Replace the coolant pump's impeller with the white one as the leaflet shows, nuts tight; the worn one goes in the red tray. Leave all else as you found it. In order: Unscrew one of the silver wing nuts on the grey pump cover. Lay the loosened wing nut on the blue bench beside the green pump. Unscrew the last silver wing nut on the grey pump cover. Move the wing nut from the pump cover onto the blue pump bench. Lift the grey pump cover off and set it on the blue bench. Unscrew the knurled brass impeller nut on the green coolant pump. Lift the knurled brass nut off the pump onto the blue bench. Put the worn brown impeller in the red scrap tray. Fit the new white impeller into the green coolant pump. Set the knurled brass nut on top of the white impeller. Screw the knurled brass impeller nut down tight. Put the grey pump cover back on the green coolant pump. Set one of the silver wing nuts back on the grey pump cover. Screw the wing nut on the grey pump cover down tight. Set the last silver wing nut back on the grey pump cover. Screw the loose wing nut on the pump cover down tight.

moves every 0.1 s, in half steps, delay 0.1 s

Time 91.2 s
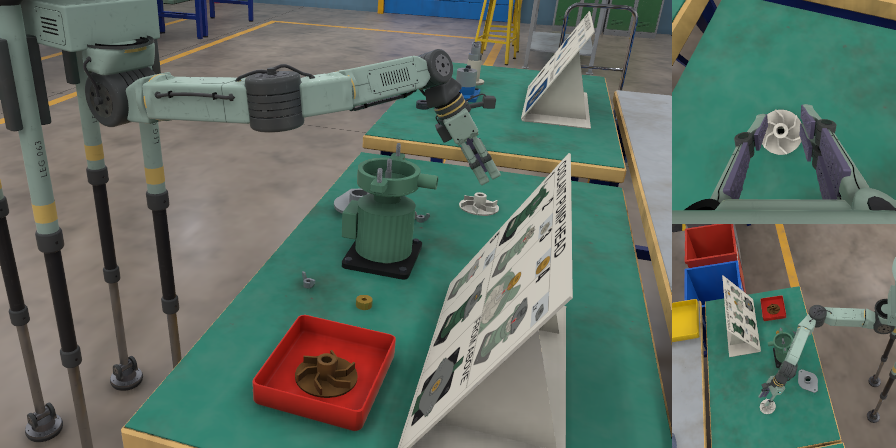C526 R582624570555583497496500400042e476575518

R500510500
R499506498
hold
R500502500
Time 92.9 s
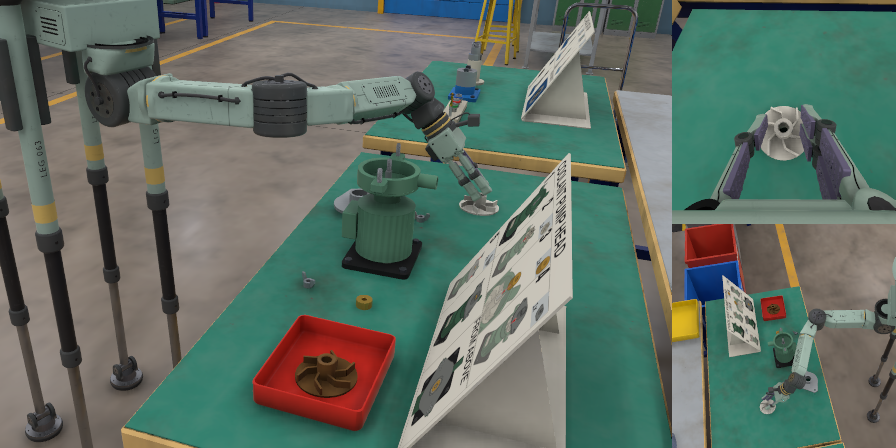C526 R581633571563575481470500404042e477578521

R500506500500500500500
R500502500
hold
hold
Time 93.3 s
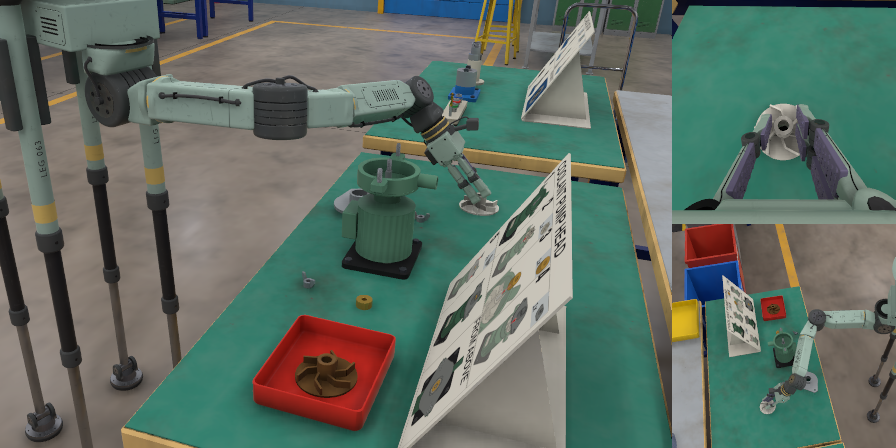C526 R581635572563575481470500405027e478579521

hold
hold
hold
hold
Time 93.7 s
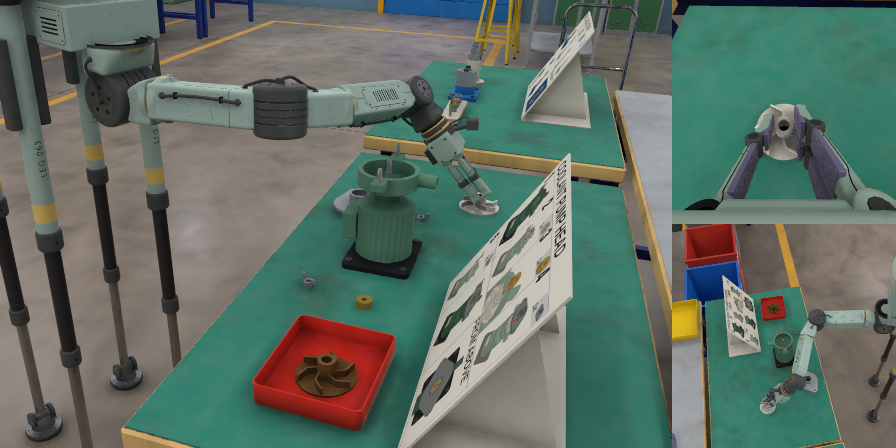C526 R581635572563575481470500404025e478579521

hold
R500476500
R499450498
R495414494500504500500
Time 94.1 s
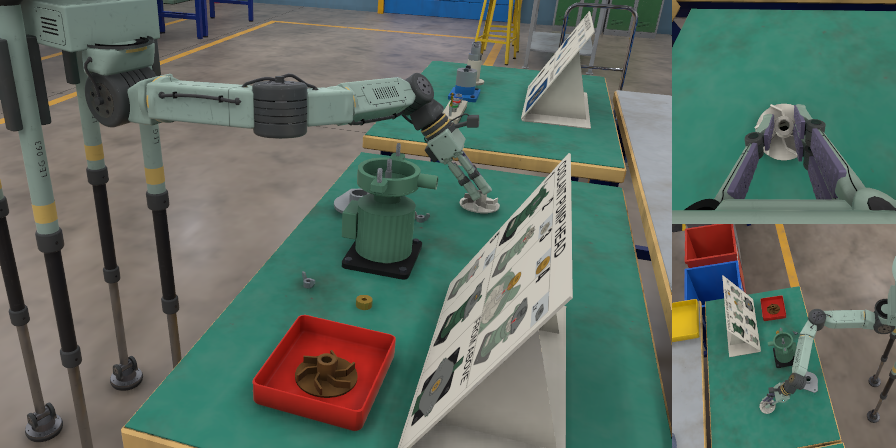C526 R581631572563575480470500404025e477579521

R490392488500506500500
R481380480500510500500
R472382469500512500500
R461390459500512500500
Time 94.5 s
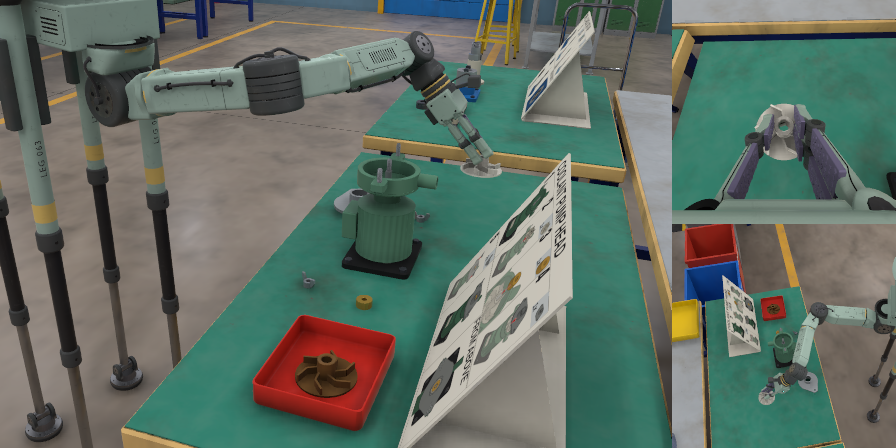C526 R578609568562575477465501406025e475568520

R451398447498512501500
R441408435498514501500
R433422428501514502500
R425436419501512502500e440472441
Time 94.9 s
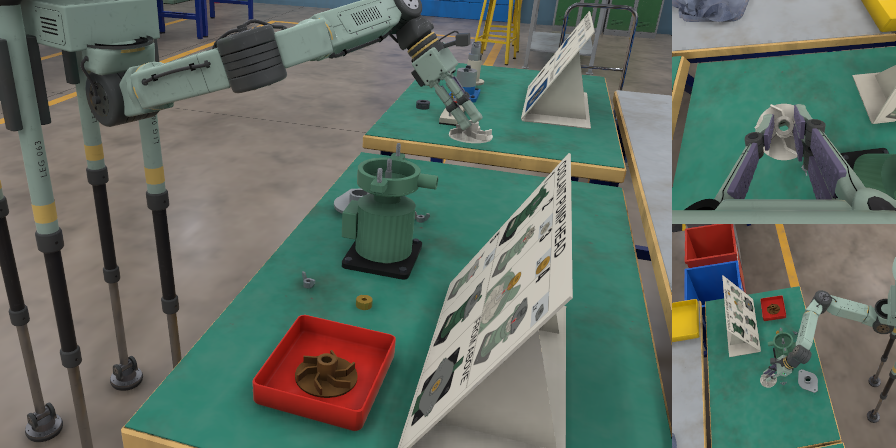C526 R567588557560575472457500410025e467556513

R421448415500512503500e443502435
R417462410498514501500e441510435
R414474405498514501500e428506432
R412486404500514500500
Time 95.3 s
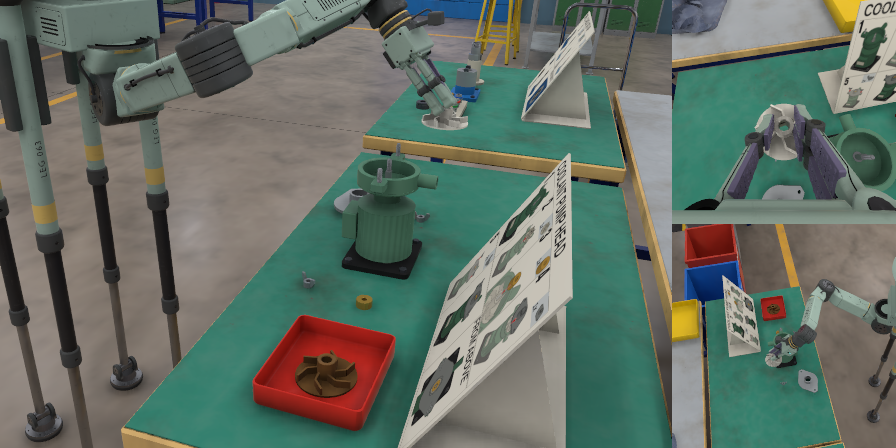C526 R549577539557575466449500414025e454554500

R412498407501514502500
R415510410500512503500
R424520418500510503500e409508450
R445528439e428510464
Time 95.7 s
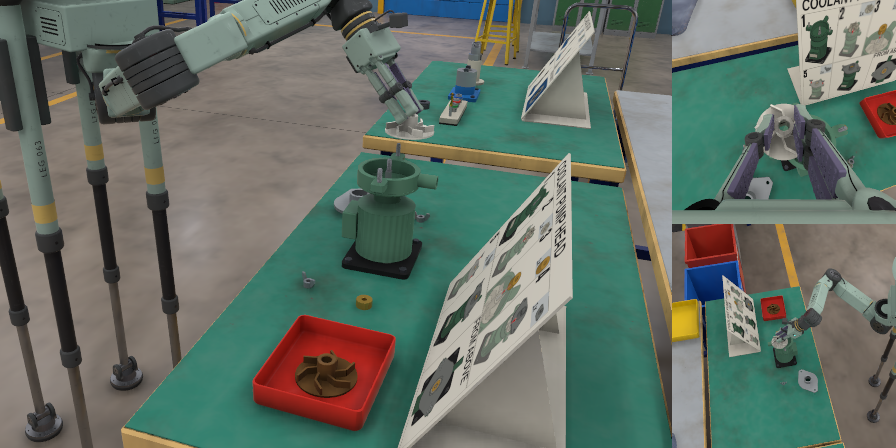C526 R531577521555575462442500418025e436555486

R465532461
R486526483
R495516494
R499508498
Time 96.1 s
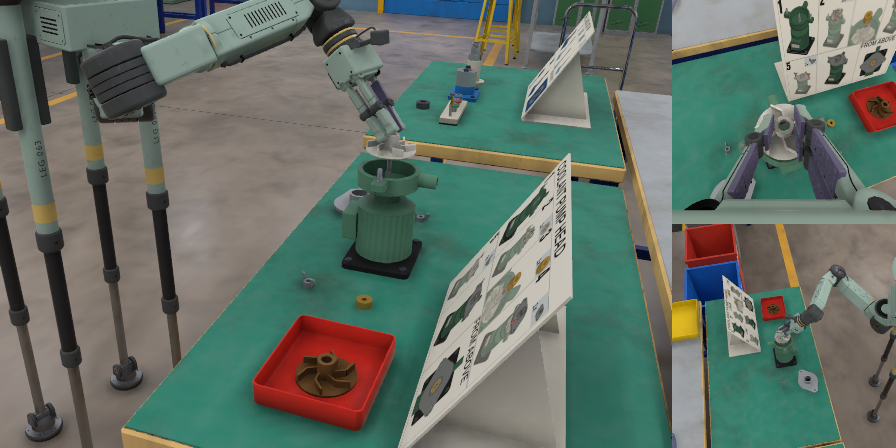C526 R525583514553575461441500419025e425558481

hold
hold
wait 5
R498500501499500498500
R500504503
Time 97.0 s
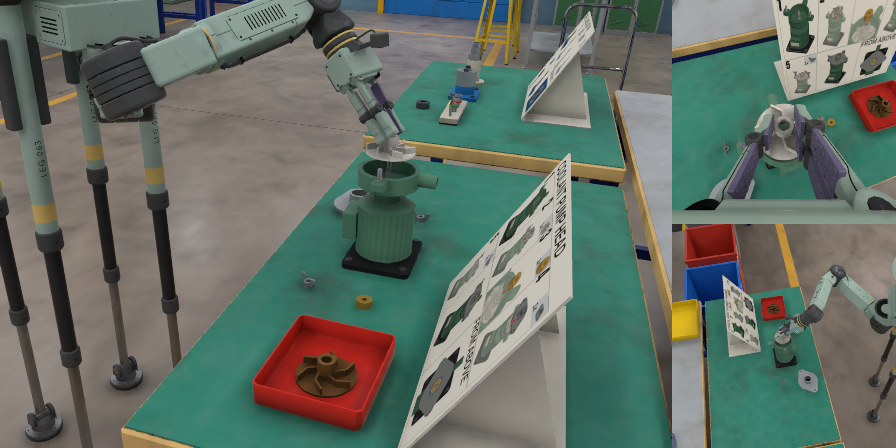C526 R525583514553575461441500419025e425558481

R500508503
R500510500
R500512500
R500512500
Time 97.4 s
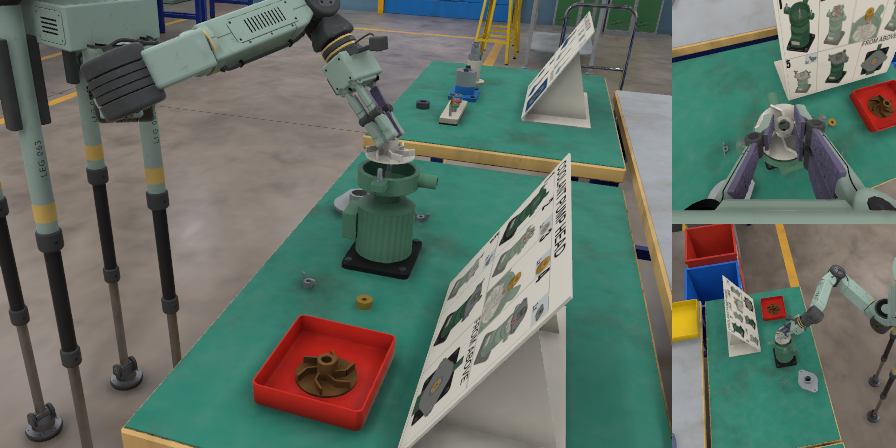C526 R524585514554575461441500419025e425559480

R500512500
R500510500
R500510500
R500512500
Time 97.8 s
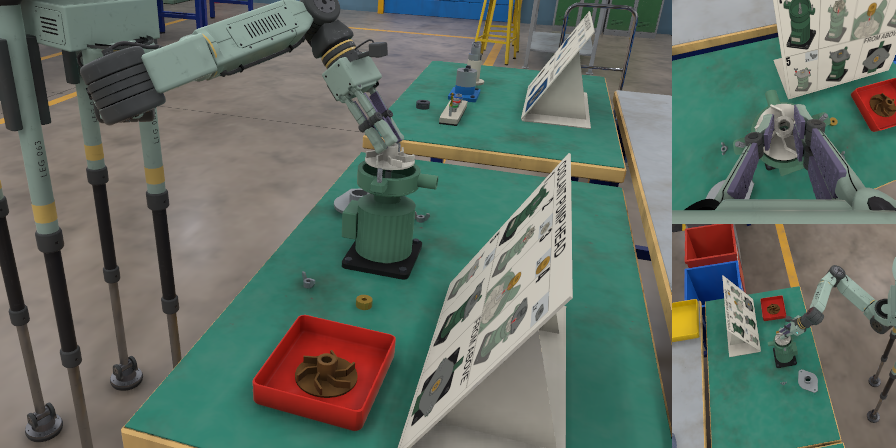C526 R524587514554575461441500419025e425560480

R500512500
R500512500
R500512500
R500512500
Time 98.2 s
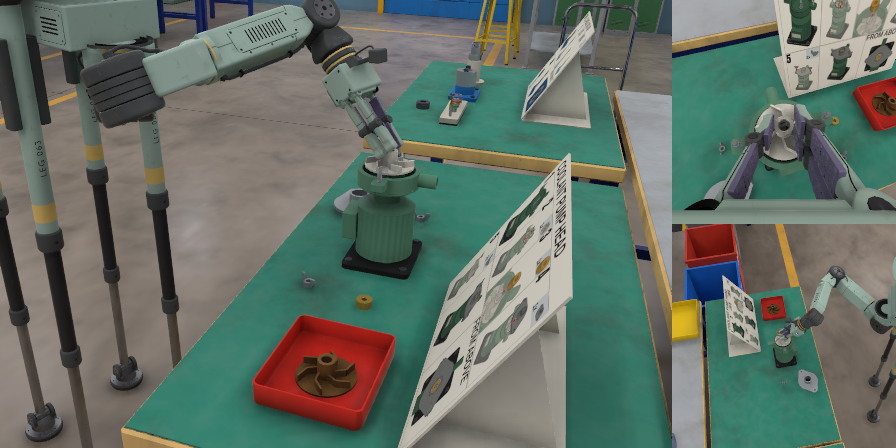C526 R525590514554575461441500419025e425561480

R500512500
R500512500
R500512500
R499514498
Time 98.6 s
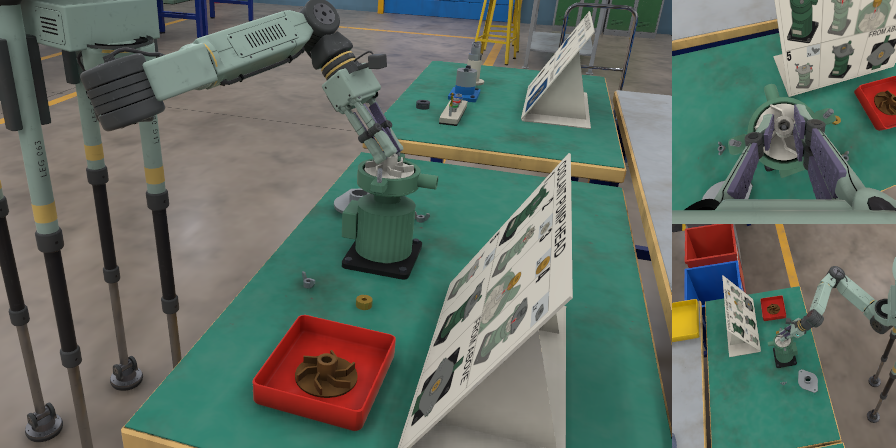C526 R524592514554575461441500419025e424562479

R500512500
R500512500
R500512500
R500512500
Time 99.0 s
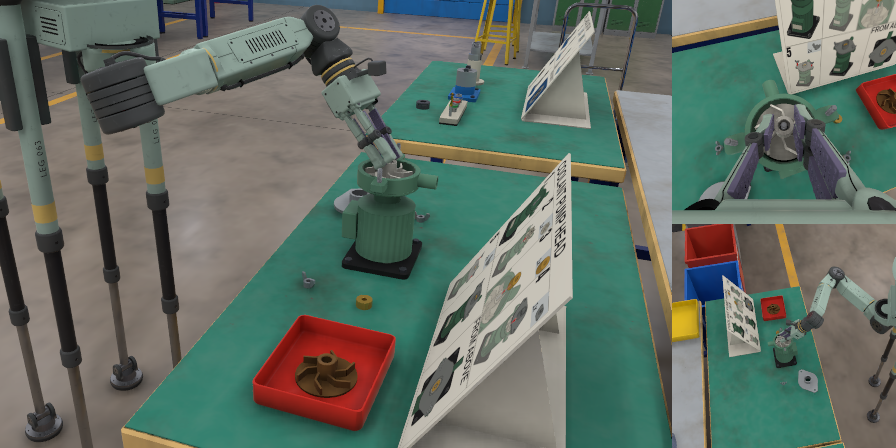C526 R524595514554575461441500419025e424563479

R500510500
R500506500
hold
R502502499
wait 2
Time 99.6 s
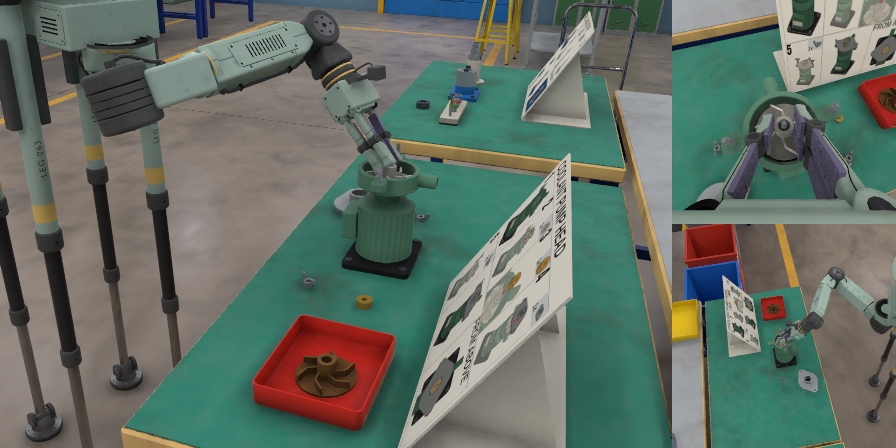C526 R524597514554575461441500419025e424564479

R500502500500500500517
hold
hold
hold
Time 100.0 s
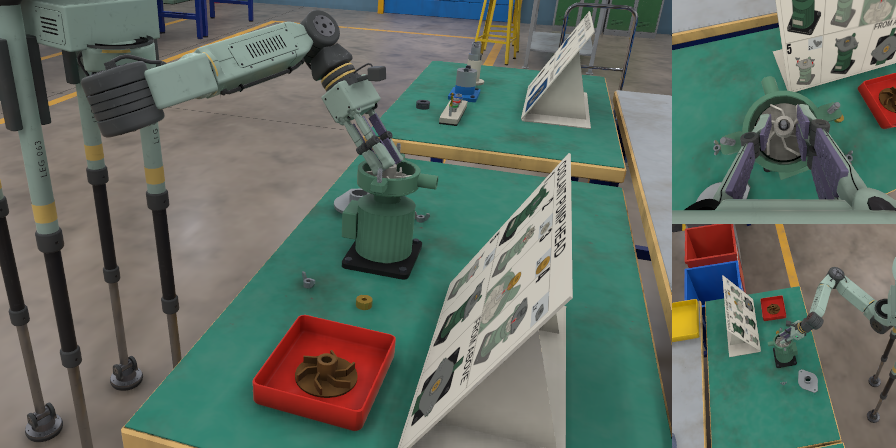C526 R524597514554575461441500419036e424565479

hold
hold
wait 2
R500480500
R500460497500500500493
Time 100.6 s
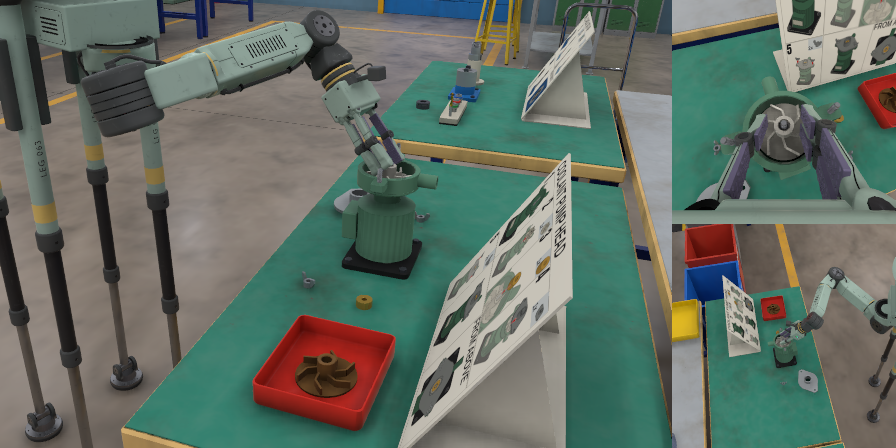C526 R524597514554575461441500419042e424564479

R497440490500498500500
R495430475498496501500
R490434441494492505500
R485450406488488507500
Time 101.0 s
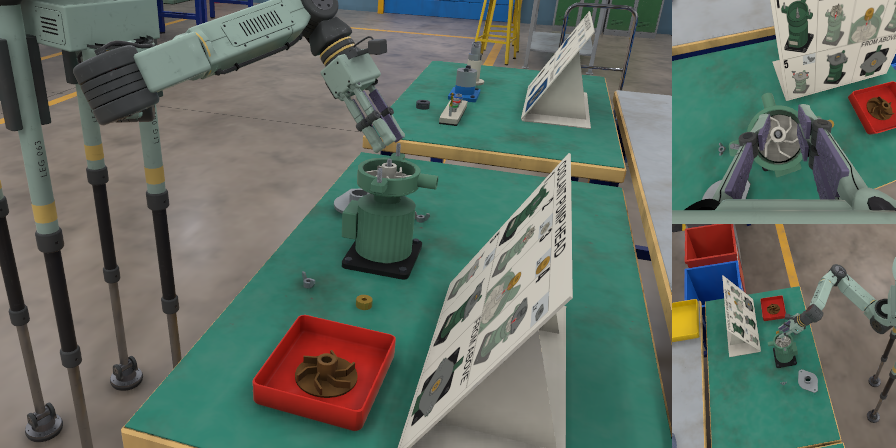C526 R524584510554575461443499418035e422560480

R481478386486484509500
R479508384485482510500
R481544393485480510500
R486572411486480512500
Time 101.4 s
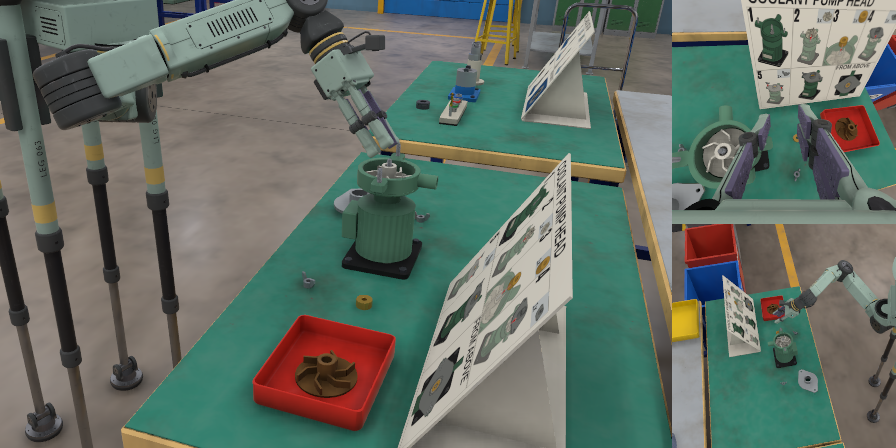C526 R519581487553575460453487413035e410561476

R487592431494482521500
R489598449504482533500
R493588470516484541500
R495578481523486546500e552516503
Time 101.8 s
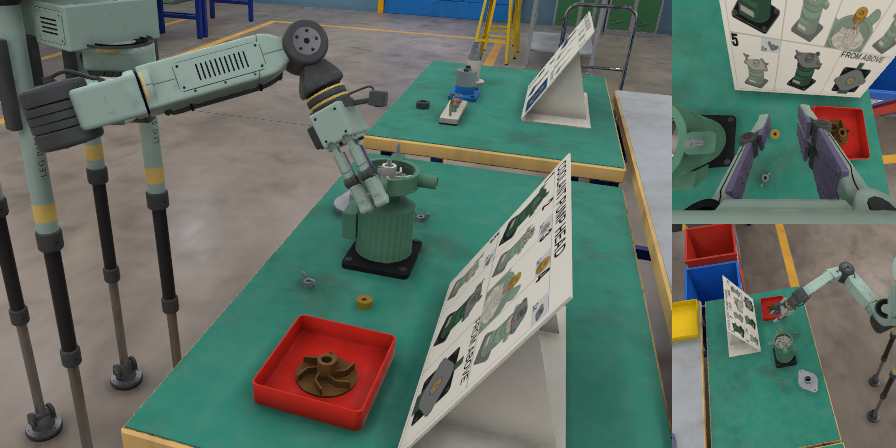C526 R517600474544584467470479407035e403569474

R494568489526488546500e563514507
R495568494528486547500e569516511
R496570498527488542500
R496572498525490536500
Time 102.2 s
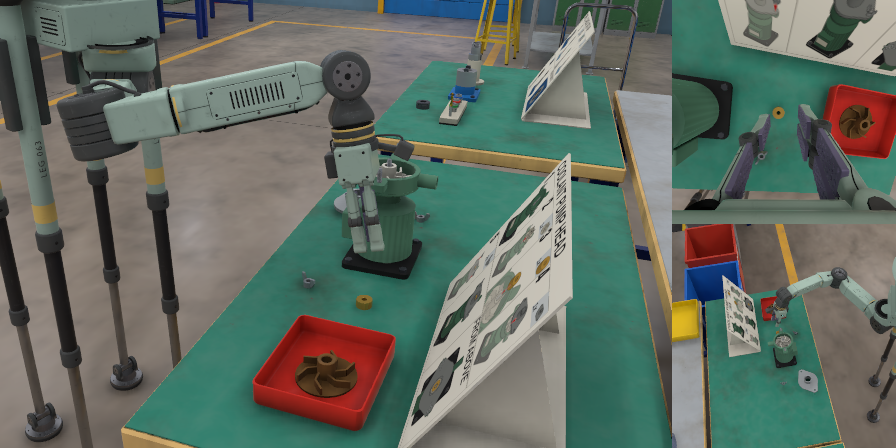C526 R516615471515598489484491402035e416573475

R496562498516494523500
R499550498507496512500
R500532500502498506500
R501516502
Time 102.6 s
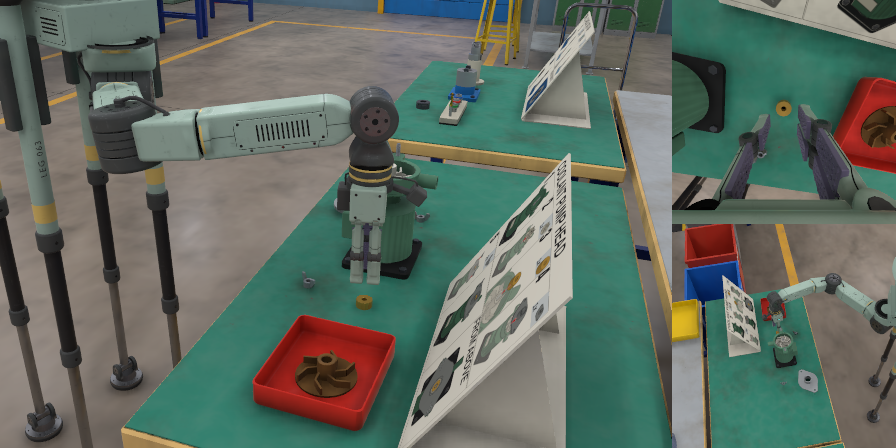C526 R515628471500600500490500401035e425578477

R500506500
hold
hold
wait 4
R500520500
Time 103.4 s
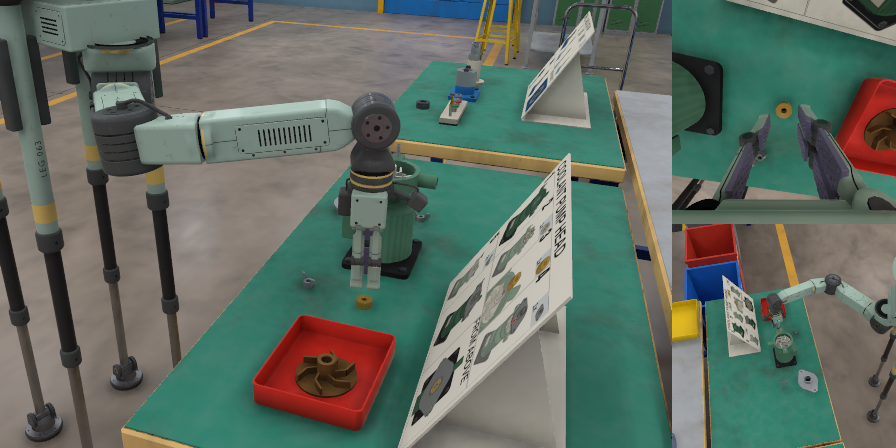C526 R515629471500600500490500401035e425579477

R500540500
R500552500
R498548501
R498534501
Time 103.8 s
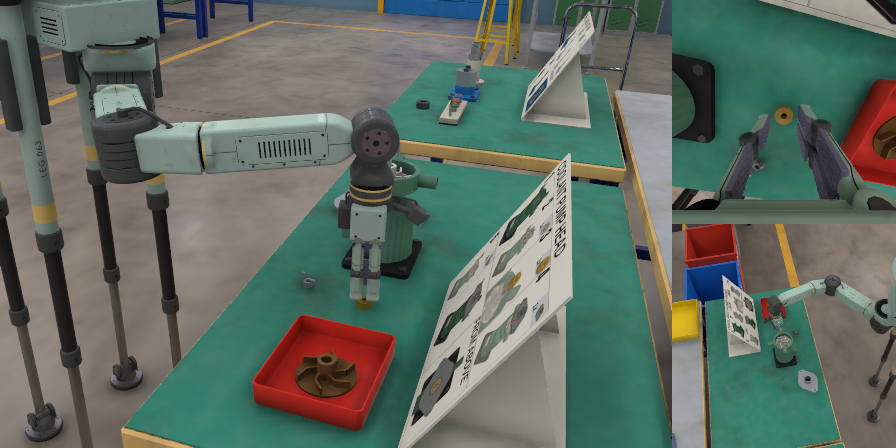C526 R515636471500600500490500401035e425582476

R500520500
hold
hold
R500500500500500500482
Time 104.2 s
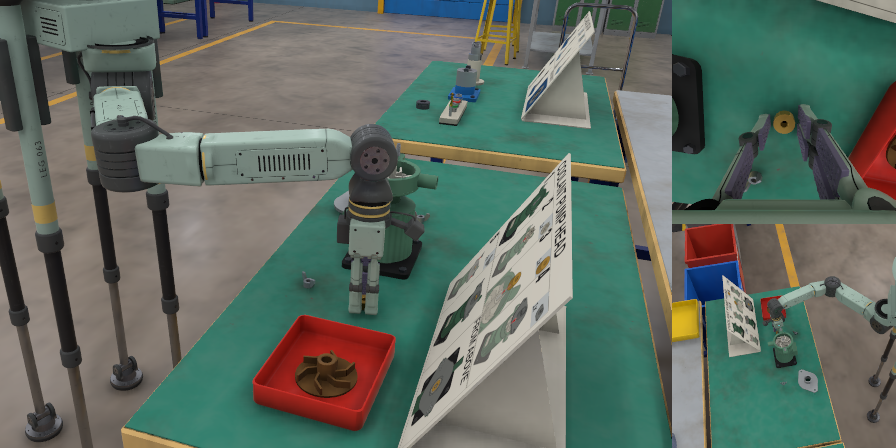C526 R515641471500600500490500401035e425585476

hold
hold
hold
hold
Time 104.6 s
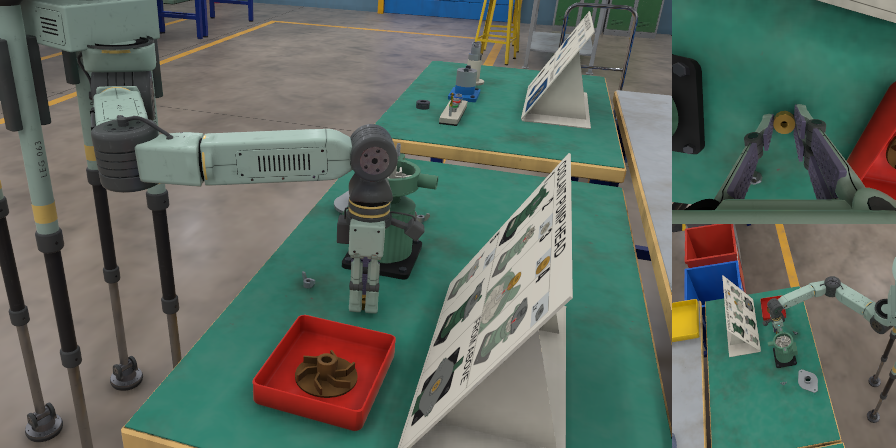C526 R515641471500600500490500401026e425585476

hold
hold
hold
hold
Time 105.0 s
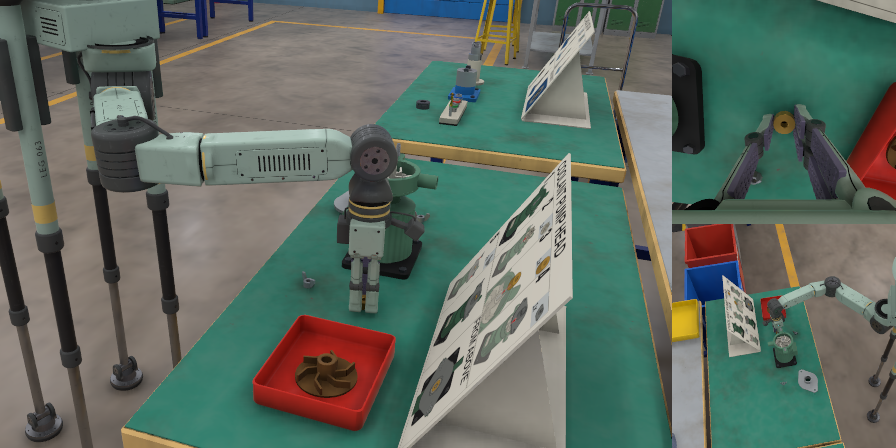C526 R515641471500600500490500401025e425585476

hold
R500476500500498500500
R500450500500490500500
R500418500500462500500
R500400500500432500500
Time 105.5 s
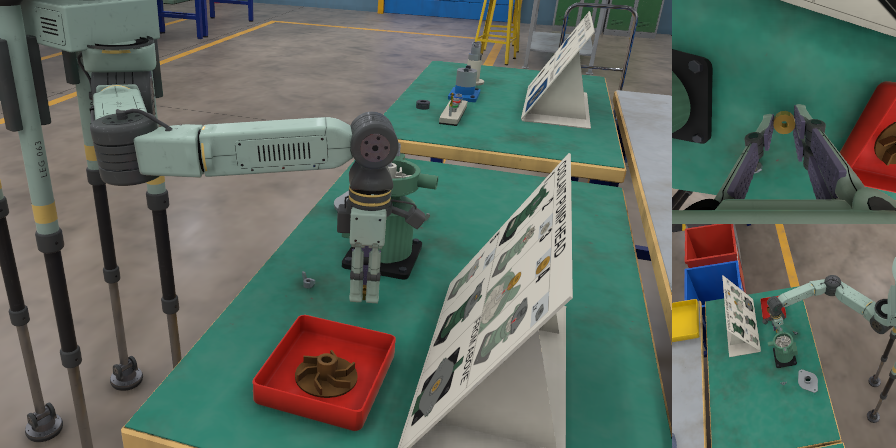C526 R515634471500600500495500400025e425582476

R500396503500412500500
R499410506500406500500
R502416509500402500500e510446512
R503416513500400500500e513442515
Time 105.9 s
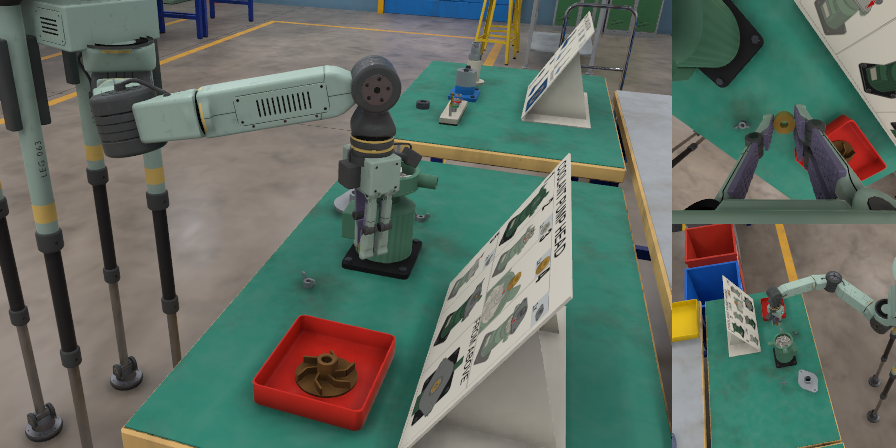C526 R515614472501600500556500417025e426572478

R505416519498400501500e514440520
R507420528498400501500e515446521
R509426539500400500500e518454522
R511434548500402500500
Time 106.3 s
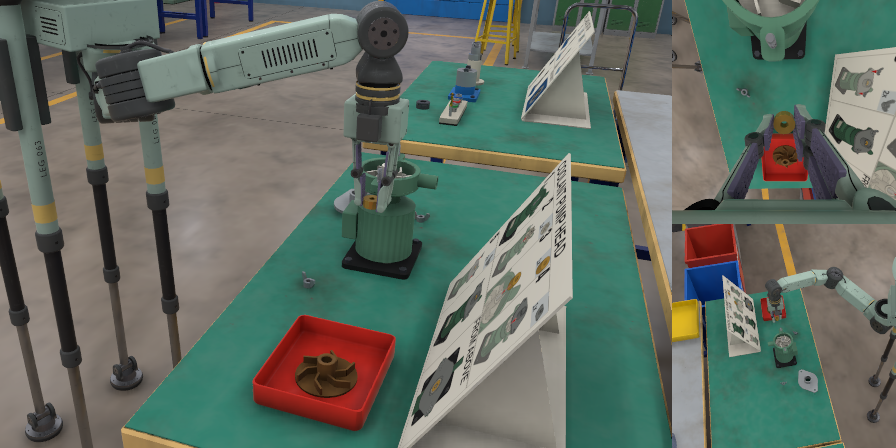C526 R516596477500600500597499476025e429560482

R515442558500400500500
R517448567500400500500
R518458571498402501500
R519464573498402501500
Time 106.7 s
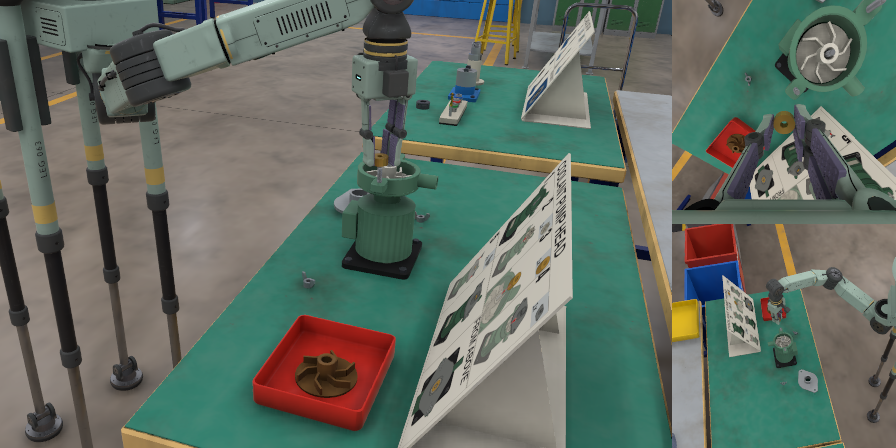C526 R519584490501600500589499546025e434555486

R518470578500400500500
R518482578500402500500
R519508576500406500500
R517536567501420502500e520506509
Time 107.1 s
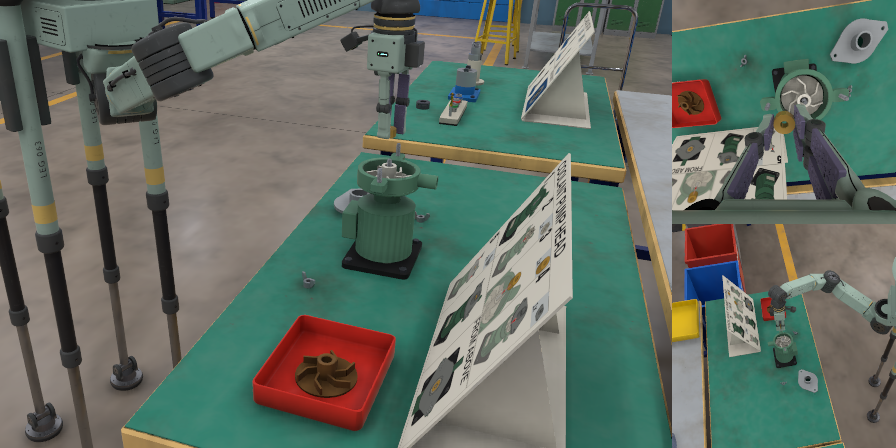C526 R524579506501600499535500593025e441553490

R510550541501448502500e504506499
R504552515500478500500
R501548502502494499500
R500540500
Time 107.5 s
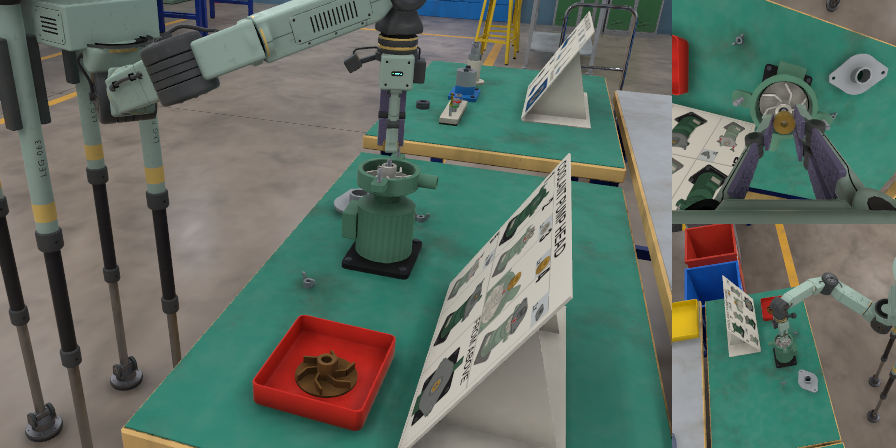C526 R526590513500600500504500600025e443556490

R500526500
R499516498500500500500
hold
hold
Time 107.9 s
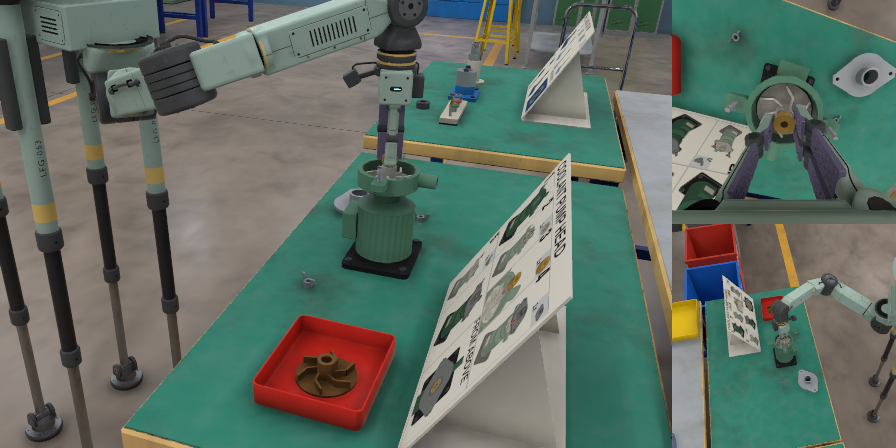C526 R526594513500600500503500600025e442559489

R500504500500512500500
R500504500500530500500
R500504500500564500500
R501504502502594499500
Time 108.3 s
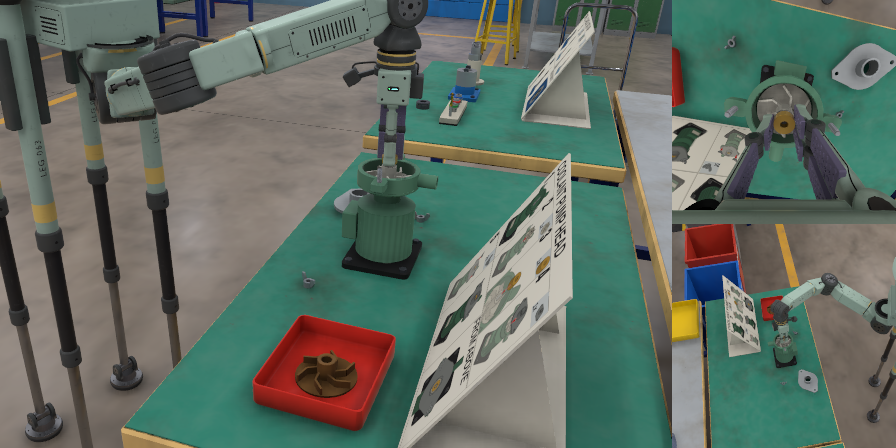C526 R526594513500600500518500598025e442559489

R500504500502612499500
R500504500500614500500
R500504500500616500500
R500504500502616499500
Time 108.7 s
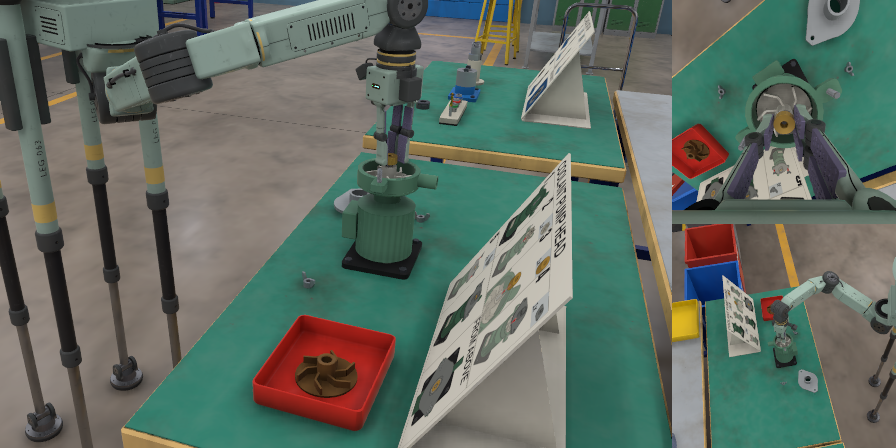C526 R525594513500600499583500556025e441555489

R500504500502614499500
R500504500502618499500
R500504500500616500500
R500504500500616500500e497486505
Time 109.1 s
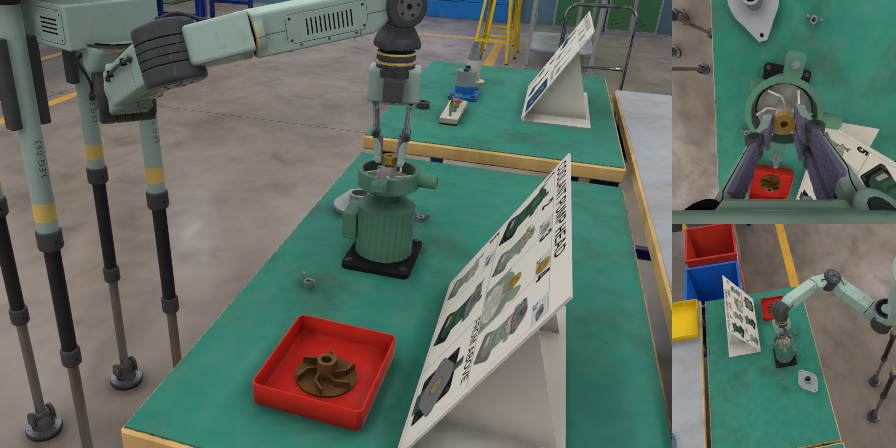C526 R526594513500600500597500477025e440551490

R500504500500618500500e497496503
R500504500500618500500
R500504500500614500500e499502498
R500504500500614500500
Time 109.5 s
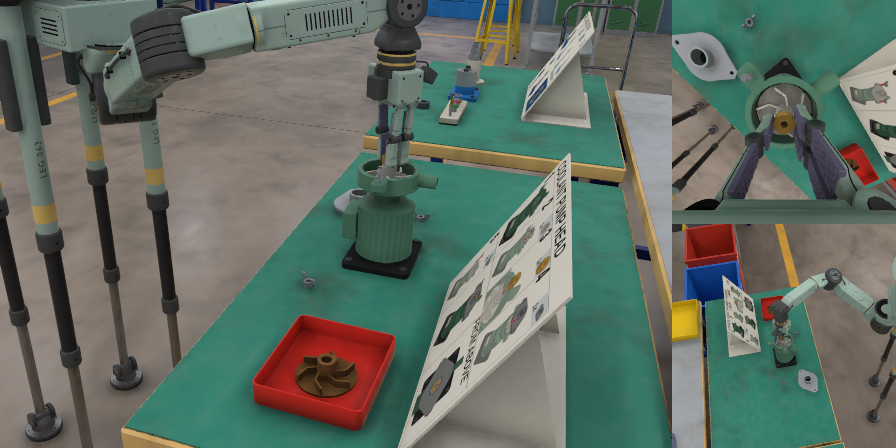C526 R526594513500600500548500412025e439548492

R500504500502616499500e499506496
R500504500502618499500e499508496
R500504500500616500500
R500504500501618502500e502502499
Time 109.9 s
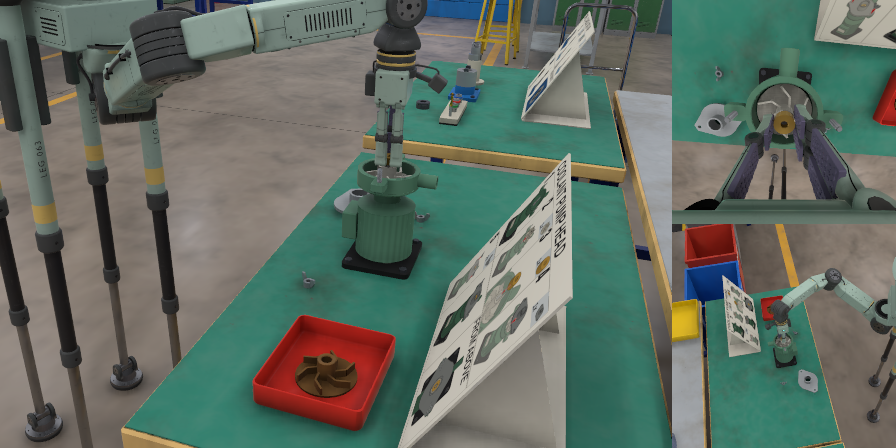C526 R526594513501600500467500406025e439549491

R500504500503616500500
R500504500502616499500e497498500
R500504500500614500500e500508497
R500504500500614500500
